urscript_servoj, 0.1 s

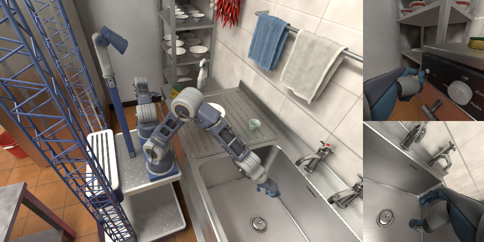R joints 47 21 0 111 32 9 -38, 587 -512 931, 4 -3 -100, 77 -64 5, 42, tips 12 12 104, 20 67 105, 5 67 105, -8 34 55. L joints 84 85 -10 61 102 61 -78, 392 756 635, 75 -26 -61, -37 -93 -7, 0, tips 27 -65 80, 24 -89 104, 4 -34 54, -8 -31 49. Torso joints 440. Camera 111 -768 1725, 24 70 -68, 94 -33 -1
servoj([0.8264, 0.3714, 0.0016, 1.9414, 0.5648, 0.1594, -0.6628]) # right
rq_move(121) # right
set_thumb([0.012, 0.012, 0.104]) # right
set_index([0.020, 0.067, 0.105]) # right
set_middle([0.005, 0.067, 0.105]) # right
set_ring([-0.008, 0.034, 0.055]) # right
servoj([1.4696, 1.4921, -0.1816, 1.0561, 1.7865, 1.0692, -1.3555]) # left
rq_move(255) # left
set_thumb([0.027, -0.065, 0.080]) # left
set_index([0.024, -0.089, 0.104]) # left
set_middle([0.004, -0.034, 0.054]) # left
set_ring([-0.008, -0.031, 0.049]) # left
set_torso([0.440])

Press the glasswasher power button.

servoj([0.8066, 0.3709, -0.0225, 1.9411, 0.6069, 0.1646, -0.7007]) # right
set_thumb([0.013, 0.011, 0.104]) # right
set_index([0.020, 0.066, 0.105]) # right
servoj([1.4497, 1.4959, -0.1992, 1.0538, 1.8101, 1.0726, -1.3516]) # left
rq_move(254) # left
set_thumb([0.027, -0.066, 0.080]) # left
set_index([0.024, -0.093, 0.102]) # left
set_ring([-0.008, -0.032, 0.049]) # left
